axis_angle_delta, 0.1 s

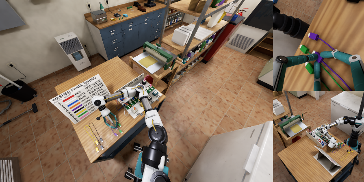R 427 -211 13, -60 37 -71, 61 -36 -71, 9, tips 0 -8 199, 13 4 199, -12 3 199. Base. Head -71 56. Camera 182 -76 902, 18 -53 -83, -95 -32 0

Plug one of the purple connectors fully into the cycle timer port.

position: -0.1 0.0 -0.2; rotation: -0.45 0.69 0.58 0.1; gripper: 0.6; thumb: 0.0 1.4 -0.6; index: -2.2 -0.9 -0.9; middle: 2.2 -0.9 -0.9
base: 0.0 0.0 0.0
